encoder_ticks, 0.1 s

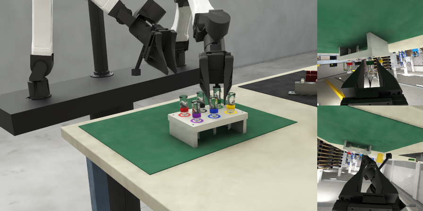R joints 58 8 125 0 141 32, 368 -24 114, 90 -2 -43, -1 100 -6, 32. L joints 32 44 82 -5 78 -8, 573 -52 68, 60 -62 -50, 72 69 1, 34. Camera 1193 -773 359, -73 62 -30, 66 75 -5
2714,2137,3472,2050,3655,2416,32,2408,2552,2981,1989,2930,1957,34

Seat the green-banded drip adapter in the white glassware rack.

2713,2137,3472,2050,3655,2416,32,2408,2542,2995,1993,2929,1957,34
